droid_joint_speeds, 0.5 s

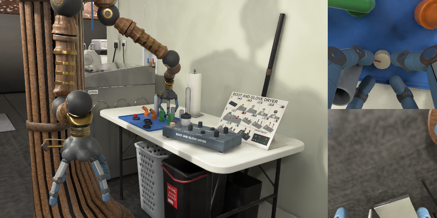R joints 5 -5 50 112 4 -109 -119, 301 -599 92, 0 0 -100, 42 91 0, 195, tips 0 -110 179, 109 0 179, 0 109 179, -109 0 179. L joints 17 58 104 80 -59 -73 -97, 356 771 57, 0 0 -100, -99 -15 0, 42, tips 0 30 178, 31 0 179, 0 -31 178, -31 0 179. Torso joints 493. Base. Camera 720 -1440 547, -17 96 -20, 98 18 2

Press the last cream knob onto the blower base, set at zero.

[0.00, 0.00, 0.00, -0.01, 0.00, 0.01, 0.00, 0.00, 0.000, 0.000, 0.000, 0.000, 0.000, 0.000, 0.000, 0.000, 0.000, 0.000, 0.000, 0.000, 0.05, -0.06, 0.02, -0.14, 0.02, 0.09, 0.05, 0.79, 0.000, 0.000, 0.000, 0.000, 0.000, 0.000, 0.000, 0.000, 0.000, 0.000, 0.000, 0.000, 0.003, 0.000, 0.000, 0.000]
